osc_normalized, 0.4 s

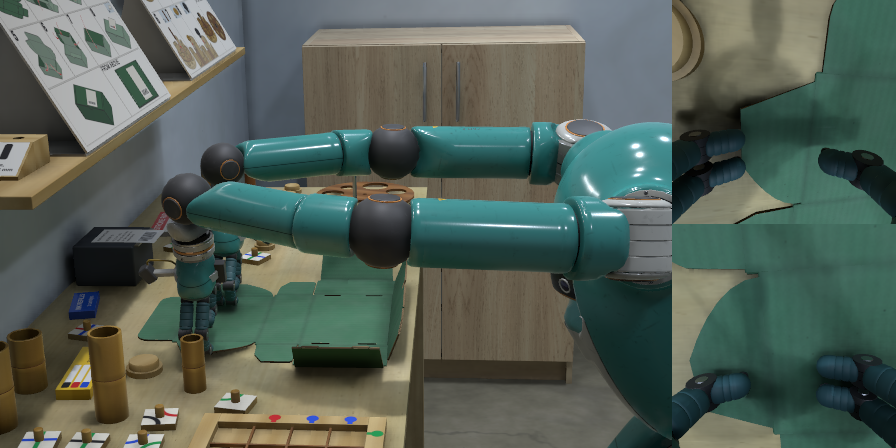R 696 -94 3, 1 -3 -100, 1 100 -3, 45, tips 0 -32 129, 12 30 130, -12 30 130. L 697 115 19, -1 -19 -98, 0 -98 19, 51, tips 0 33 129, 12 -35 133, -12 -35 133. Base. Camera 368 1558 635, 8 -95 -29, -100 -8 -3

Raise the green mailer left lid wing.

[0.000, 0.000, 0.000, 0.000, 0.000, 0.000, 0.19, 0.000, 0.000, 0.000, 0.000, 0.006, 0.009, 0.000, 0.009, 0.006, 0.000, -0.052, 0.093, -0.031, -0.002, -0.003, 0.44, 0.000, 0.000, 0.000, 0.000, 0.015, -0.009, 0.000, 0.021, -0.012, 0.000, 0.000, 0.000]
